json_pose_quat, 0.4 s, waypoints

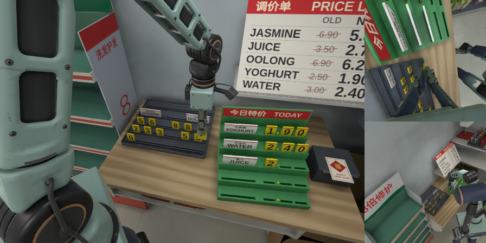R 439 142 189, 1 1 -100, -69 -73 -1, 5. Base. Camera 155 -230 658, 36 64 -68, 85 -53 -5
{"arm": {"position": [0.439, 0.142, 0.189], "rotation": [0.007, -0.929, 0.370, -0.002], "gripper": 0.005}, "base": [0.000, 0.000, 0.000]}

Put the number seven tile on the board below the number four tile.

{"arm": {"position": [0.499, 0.010, 0.198], "rotation": [0.000, -0.934, 0.357, -0.004], "gripper": 0.000}}
